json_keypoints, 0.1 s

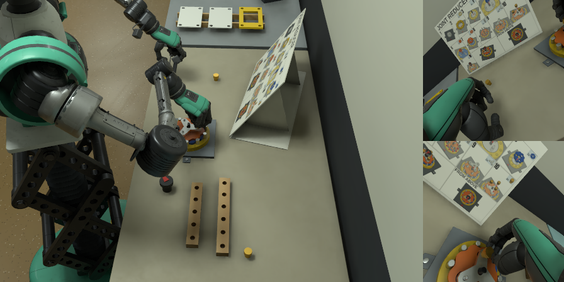R 411 -49 77, 3 -2 -100, 86 -51 3, 0, tips 6 42 121, 23 56 126, 5 49 121, -10 43 56, -22 42 51. L 396 257 100, 1 0 -100, -94 34 -1, 11, tips 17 -28 106, 17 -66 108, 6 -44 74, -10 -40 66, -21 -39 59. Base. Camera 142 -1040 1051, 21 67 -72, 95 -30 0
{"right": {"points": [407.5, -47.5, 196.6, 402.1, -44.3, 76.3, 419.3, -54.4, 76.9], "thumb": [5.7, 41.5, 120.8], "index": [23.1, 56.4, 125.5], "middle": [5.4, 49.4, 121.3], "ring": [-10.0, 42.7, 56.1], "little": [-21.9, 41.6, 51.1]}, "left": {"points": [395.7, 257.2, 219.7, 381.7, 262.2, 99.6, 411.0, 251.7, 99.8], "thumb": [17.1, -28.4, 106.0], "index": [17.5, -65.5, 107.7], "middle": [6.1, -43.5, 74.1], "ring": [-9.9, -40.3, 65.8], "little": [-20.9, -39.5, 59.2]}, "base": [0.0, 0.0, 0.000]}

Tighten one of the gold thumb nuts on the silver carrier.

{"right": {"points": [406.7, -42.7, 198.2, 394.4, -36.3, 77.7, 424.6, -54.2, 78.9], "thumb": [12.5, 29.6, 123.5], "index": [23.8, 65.3, 125.4], "middle": [6.3, 65.5, 124.8], "ring": [-10.0, 40.6, 63.2], "little": [-21.8, 39.9, 55.7]}, "left": {"points": [395.3, 258.4, 219.6, 381.3, 263.2, 99.5, 410.5, 252.8, 99.7], "thumb": [18.0, -28.3, 106.3], "index": [17.5, -65.8, 107.5], "middle": [6.1, -43.7, 73.6], "ring": [-9.9, -40.3, 65.6], "little": [-21.1, -39.1, 59.2]}}
